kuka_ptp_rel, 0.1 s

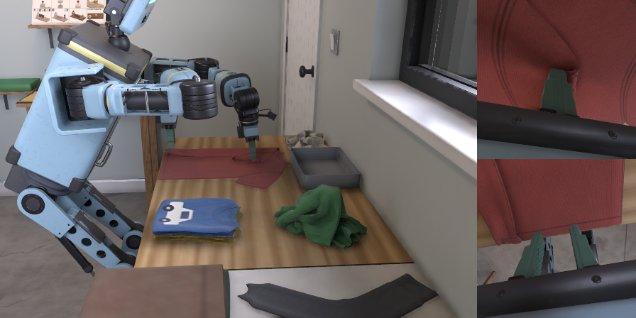R joints 124 24 -92 140 -90 82 -64, 282 -51 93, 0 9 -100, -1 -100 -9, 34. L joints 117 5 -97 74 -98 80 -109, 565 -24 25, 12 0 -99, 1 -100 0, 0. Torso joints 365. Base. Camera 415 -1544 602, 6 93 -36, 100 -6 0

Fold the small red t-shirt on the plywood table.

L: PTP_REL {A1 -0.03, A2 -1.22, A3 0.06, A4 -0.81, A5 0.02, A6 0.15, A7 0.39}
